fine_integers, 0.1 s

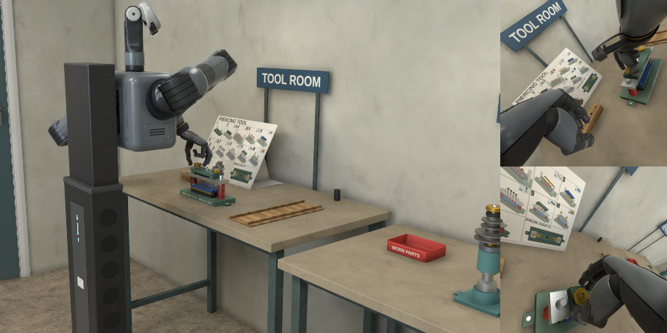R 402 154 937, 1 1 -100, 76 -66 0, 41, tips 17 18 124, 26 75 125, 6 75 125, -13 40 66. L 378 388 1015, 0 0 -100, -89 46 0, 18, tips 17 -29 124, 25 -64 125, 6 -64 125, -13 -40 67. Base. Camera -891 -1736 1393, 62 75 -20, 77 -64 1
40221,15356,93724,-28529,-13017,-153,4058,1682,1834,12367,2613,7547,12496,560,7537,12482,-1309,3998,6631,37804,38842,101546,16308,-26822,23,1828,1693,-2923,12392,2508,-6422,12451,560,-6380,12472,-1312,-4046,6663,0,0,0

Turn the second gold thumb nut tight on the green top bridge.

40297,15327,93746,-25423,-18408,-156,4042,1671,1843,12367,2584,7541,12496,560,7529,12406,-1332,4006,6611,37802,38774,101573,16311,-26825,11,1780,1701,-2864,12390,2499,-6432,12451,560,-6375,12475,-1321,-4045,6674,-2,0,-4
